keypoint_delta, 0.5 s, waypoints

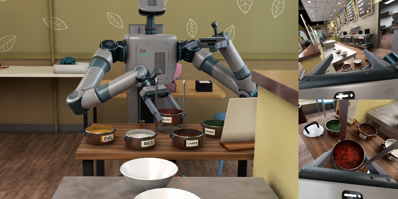R 94 401 1619, 50 67 -55, -74 0 -68, 117. L 242 95 1713, -49 7 -87, -87 4 50, 128. Base. Camera 464, 0 20 98, 100 0 0

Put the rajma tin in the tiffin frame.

R500529501491499493508499509 L500500500500500500500500500
